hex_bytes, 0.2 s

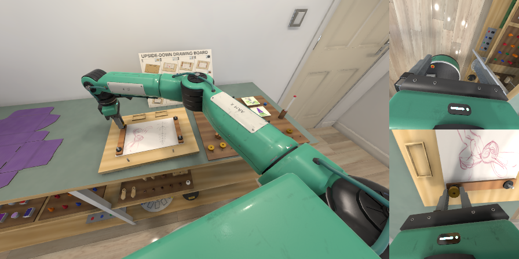R -352 426 454, 0 100 0, 34 0 -94, 27. L -609 442 -182, 1 100 1, -21 0 98, 110. Base. Head -23 46. Camera 486, 0 72 70, 100 0 0

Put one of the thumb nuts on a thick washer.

8007FA8018017FED84FFF800800800800800800000800800800800800
